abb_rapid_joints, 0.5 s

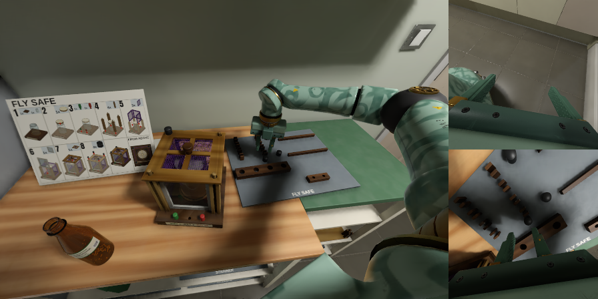R joints 91 61 -94 92 -123 97 43, 499 -380 905, -2 -1 -100, -65 -76 2, 35. L joints -5 26 -55 40 70 -64 17, -97 336 468, -71 -1 -71, 12 98 -13, 110. Torso joints 311. Base. Head -27 44. Camera 150 -37 1351, 64 -32 -70, -45 -89 0
T_ROB_R: MoveAbsJ [91.3,61.1,-94.5,92.2,-123.2,96.8,42.7], vmax, fine, tool0;
T_ROB_R: g_MoveTo 35.0;
T_ROB_L: MoveAbsJ [-5.0,25.5,-54.7,40.1,69.9,-63.7,17.2], vmax, fine, tool0;
T_ROB_L: g_MoveTo 110.0;
Set_torso [311.2];
Set_base [0.0,0.0,0.0];
Set_head [-26.6,44.3];

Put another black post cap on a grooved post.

T_ROB_R: MoveAbsJ [87.5,62.2,-94.6,90.3,-122.6,92.0,40.7], vmax, fine, tool0;
T_ROB_L: MoveAbsJ [-5.0,25.5,-54.7,40.0,70.0,-63.7,17.1], vmax, fine, tool0;
Set_base [0.1,0.0,0.0];
